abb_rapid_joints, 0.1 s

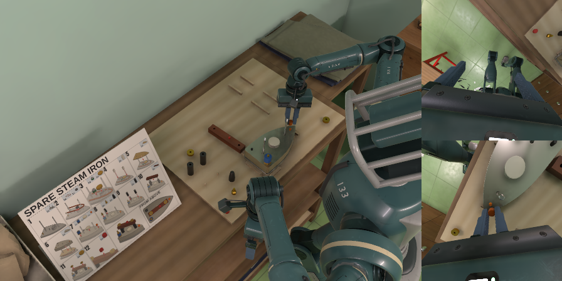R joints 84 94 -89 126 -82 82 -77, 301 -358 94, -5 19 -98, 95 31 1, 15. L joints -27 132 53 130 -50 80 -115, 300 186 266, 0 0 -100, 0 -100 0, 110. Torso joints 349. Base. Camera 245 739 1361, 18 -58 -79, -95 -31 0
T_ROB_R: MoveAbsJ [83.6,94.2,-89.4,126.2,-82.1,81.8,-77.1], vmax, fine, tool0;
T_ROB_R: g_MoveTo 14.5;
T_ROB_L: MoveAbsJ [-26.6,131.9,53.5,130.1,-50.2,79.7,-115.1], vmax, fine, tool0;
T_ROB_L: g_MoveTo 110.0;
Set_torso [349.1];
Set_base [0.0,0.0,0.0];

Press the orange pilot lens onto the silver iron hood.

T_ROB_R: MoveAbsJ [83.6,94.2,-89.4,126.2,-82.2,81.8,-77.0], vmax, fine, tool0;
T_ROB_R: g_MoveTo 0.2;
